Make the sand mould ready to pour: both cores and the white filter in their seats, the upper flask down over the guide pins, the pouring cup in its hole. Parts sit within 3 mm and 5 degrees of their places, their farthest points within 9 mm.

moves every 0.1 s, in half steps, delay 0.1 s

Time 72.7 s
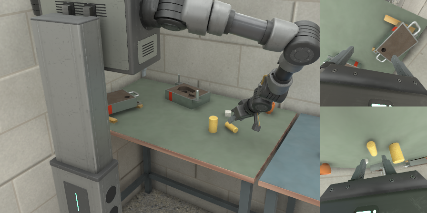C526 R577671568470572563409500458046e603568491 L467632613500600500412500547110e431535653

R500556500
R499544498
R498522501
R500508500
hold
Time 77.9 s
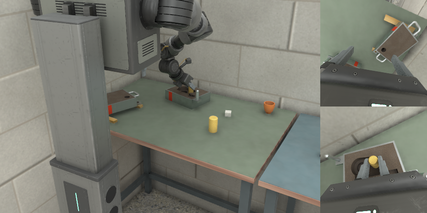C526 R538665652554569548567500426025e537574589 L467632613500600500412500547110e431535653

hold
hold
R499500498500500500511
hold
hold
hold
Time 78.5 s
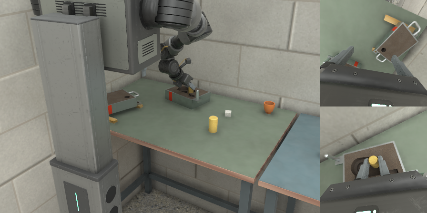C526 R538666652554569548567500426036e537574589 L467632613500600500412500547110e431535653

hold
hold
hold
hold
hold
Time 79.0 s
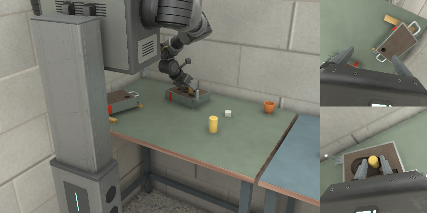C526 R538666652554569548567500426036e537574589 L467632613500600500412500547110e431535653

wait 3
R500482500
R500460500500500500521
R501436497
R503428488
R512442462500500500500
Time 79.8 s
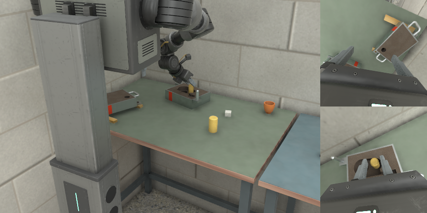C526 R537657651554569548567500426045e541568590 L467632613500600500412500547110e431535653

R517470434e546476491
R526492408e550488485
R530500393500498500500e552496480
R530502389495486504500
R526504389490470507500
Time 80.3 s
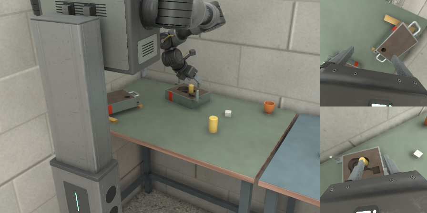C526 R543651632552570550569501427057e555564585 L467632613500600500412500547110e431535653

R523506392486458508500
R521508393485450511500
R520506400482450510500
R517502403482452510500e629462366
R513502405482450508500e612470356
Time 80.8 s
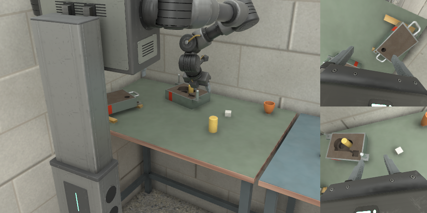C526 R548652606527579555590499457057e586557561 L467632613500600500412500547110e431535653

R515502398481446506500e606492326
R516504391481442506500e586516301
R520518385480440504500e563532298
R520532389482444503500e535534328
R517542412485456500500
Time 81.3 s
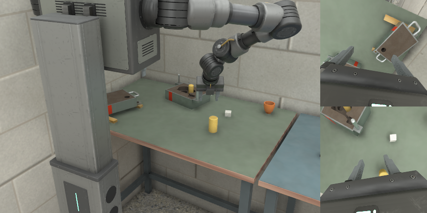C526 R552654580499589546600499503057e605560518 L467632613500600500412500547110e431535653

R510538443491470500500
R504524474496484500500
hold
hold
hold
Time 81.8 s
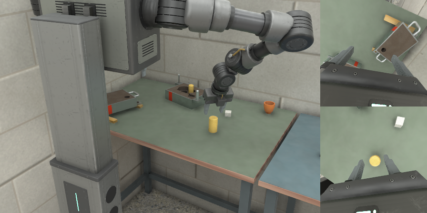C526 R554660570491591540598500521057e605562510 L467632613500600500412500547110e431535653

R502504499
R502518499
R500534500
R500548500497500499500
R501552502
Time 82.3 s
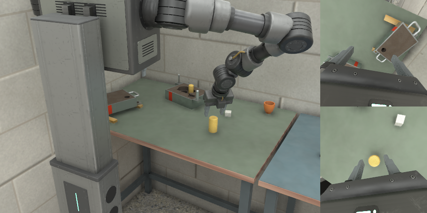C526 R555665570491591540598500521057e604565511 L467632613500600500412500547110e431535653

R500540500
R500522500
R500508500
hold
hold
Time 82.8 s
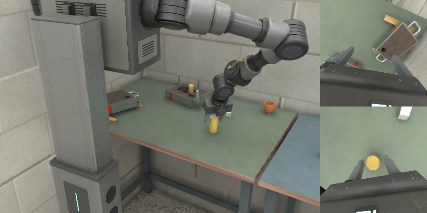C526 R555672570492592539598500521057e603569512 L467632613500600500412500547110e431535653

R500498500500500500476
hold
hold
hold
hold
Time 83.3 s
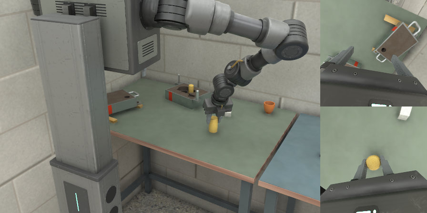C526 R555672570492592539598500521037e603569512 L467632613500600500412500547110e431535653

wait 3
R494488516
R488474538
R481456567
R476442585e492466586
R471434595e486458600
R470434596e479454603 L498500501
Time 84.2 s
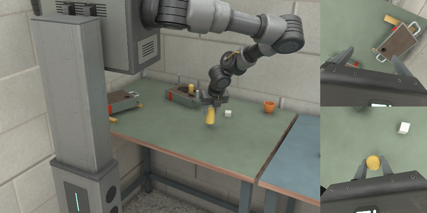C526 R551663584491591539598500521037e602563528 L467632613500600500412500547110e431535653

R471434595
R471432595
R473434594
R471434595
R472434597
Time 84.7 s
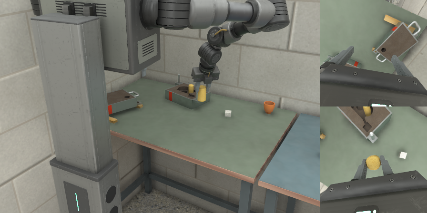C526 R544647608491592539598500521037e594551551 L467632613500600500412500547110e431535653

R471436595
R470436598e454454570
R470446596e448458571
R470474602
R468508603
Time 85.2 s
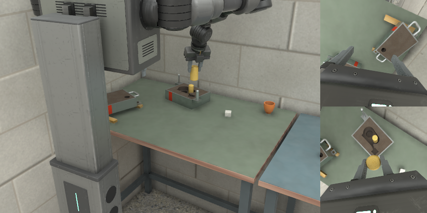C526 R536632632491592539598500521037e581542568 L467632613500600500412500547110e431535653

R471540600
R472556597
R475568589
R479574577
R486576548
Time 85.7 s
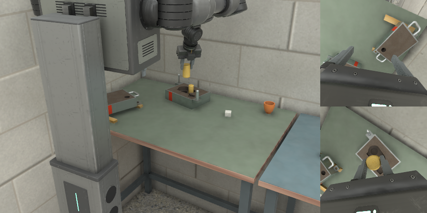C526 R529643657491592539598500521037e562554583 L467632613500600500412500547110e431535653

R492572523
R500560504
R504540498
R503520497
hold
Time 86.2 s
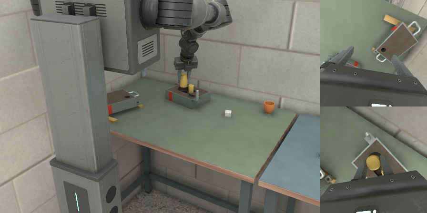C526 R528658662492592539598500521037e556563585 L467632613500600500412500547110e431535653

hold
hold
hold
R500512500
R500526500
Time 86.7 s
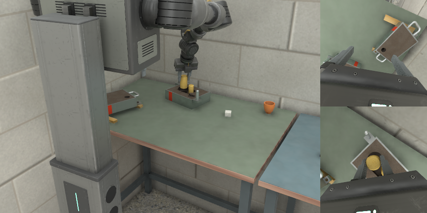C526 R528658662492592539598500521037e556564585 L467632613500600500412500547110e431535653

R500534500
R501526502
R500522500
R499518498
R499516498
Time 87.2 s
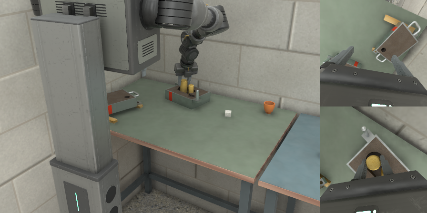C526 R528665662492592539598500521037e553569585 L467632613500600500412500547110e431535653

R499514498
hold
hold
R500502500500500500511
hold
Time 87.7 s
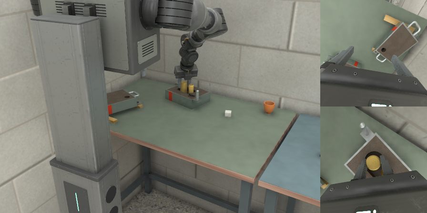C526 R528668662492592539598500521037e552570585 L467632613500600500412500547110e431535653

hold
hold
hold
R500498500
hold
hold
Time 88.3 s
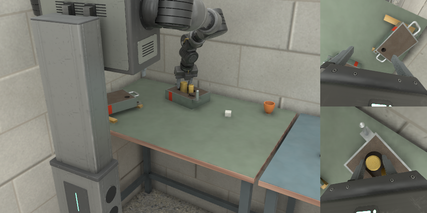C526 R528668662492592539598500521048e552570585 L467632613500600500412500547110e431535653

hold
R500482500
R500462500500500500496
R504444498498502501500
R510444487496504500500
R530462468493508499500
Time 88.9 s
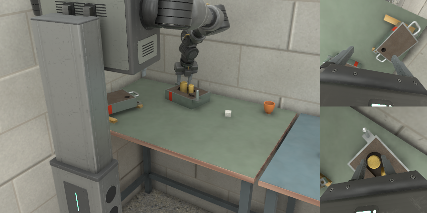C526 R528660661492592539598500520044e556564585 L467632613500600500412500547110e431535653

R550484444488512498500e548470479
R571500423484516498500
R580500413481520497500
R584504407480522498500
R582502408480522500500
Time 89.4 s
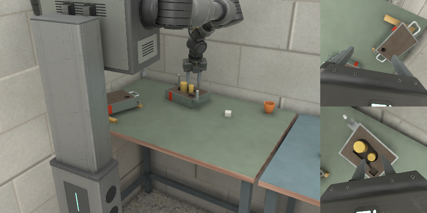C526 R543657645498596529600500508044e570558577 L467632613500600500412500547110e431535653

R583502405478522501500
R581502406478520501500
R580508409478520501500
R579518411481520502500
R573542416481520502500
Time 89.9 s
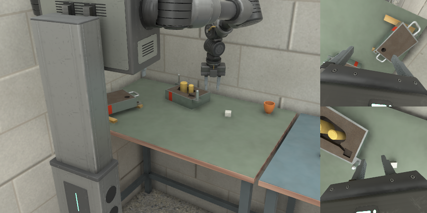C526 R564658622502599512599500489044e584556564 L467632613500600500412500547110e431535653

R567560423484518503500
R550564439486514502500
R537550456490510502500
R517528479
R508510492
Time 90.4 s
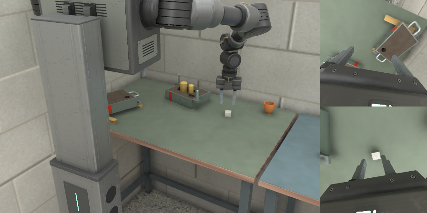C526 R577671606500600500597500477044e587564559 L467632613500600500412500547110e431535653

hold
hold
hold
R498514501
R498530501
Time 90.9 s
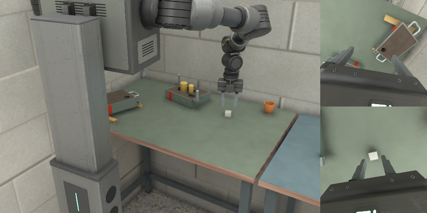C526 R578672606500600500597500477044e586564559 L467632613500600500412500547110e431535653

R497542499e485524511
R500540500
R500526500
hold
hold
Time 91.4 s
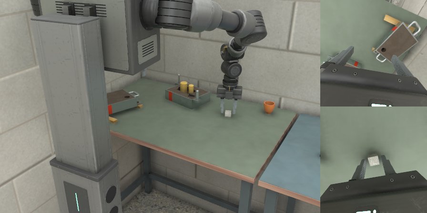C526 R577680606500600500597500477044e583569560 L467632613500600500412500547110e431535653

R500498500500500500480
hold
hold
hold
hold
hold
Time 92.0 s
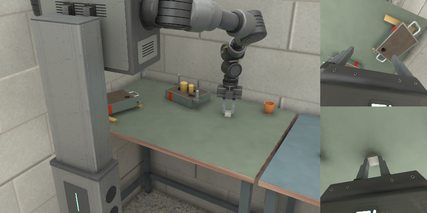C526 R577679606500600500597500477027e583569560 L467632613500600500412500547110e431535653

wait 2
R481476512501488497500
R462450527503474497500
R444424542505462496500
R437416545504456494500
R430410550504452494500
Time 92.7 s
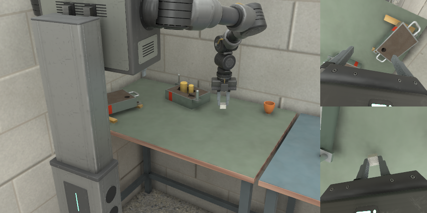C526 R568667613503600503600497500027e582560565 L467632613500600500412500547110e431535653

R429410548505452496500
R431412547506452498500
R430418550507450497500
R423448555507446497500
R416488558507442497500e442484551
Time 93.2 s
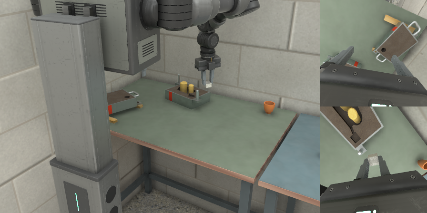C526 R550647626504599510590492542027e575545574 L467632613500600500412500547110e431535653

R422540556508448499500
R437574545508458499500
R461590526504474500500
R481578512504486500500
R497546503
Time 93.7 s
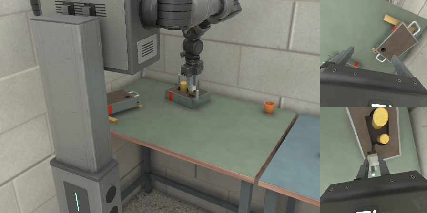C526 R536662635501599515573489568027e562556583 L467632613500600500412500547110e431535653

R500518500
hold
R499500498
hold
R502502499
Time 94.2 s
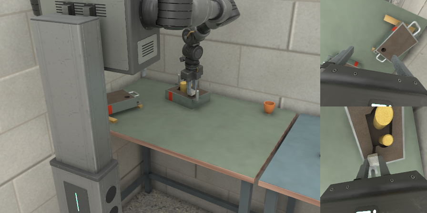C526 R536664635501599516572488568027e562558583 L467632613500600500412500547110e431535653

R502508499498500501500
R499512498
R499510498
R499506498
R500504496
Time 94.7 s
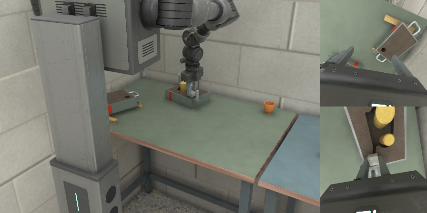C526 R536666635500599515572489568027e561559583 L467632613500600500412500547110e431535653

R499502494
R499500494
R500502496496500500500
R499506498489500500500
R500510500482500499500
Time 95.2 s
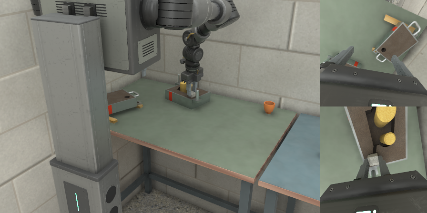C526 R536667635500599513573491568027e560560583 L467632613500600500412500547110e431535653

R501514502476500500500
R499512503478500501500
hold
R500502500497500499500
hold
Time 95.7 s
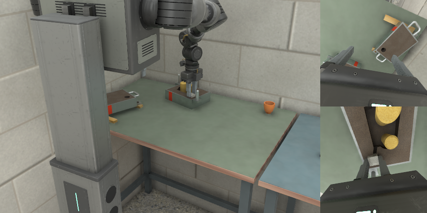C526 R536669635500600500573500569027e551562588 L467632613500600500412500547110e431535653

hold
hold
hold
R500502500500500500511
hold
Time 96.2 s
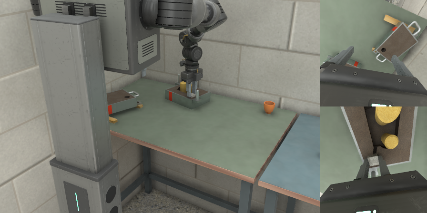C526 R536669635501600500573500569031e551562588 L467632613500600500412500547110e431535653

hold
hold
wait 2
R499480498 L510500493497486499460
R498460494500504500492 L524500485496468500460
R492434477500518500500 L540500476492442497460
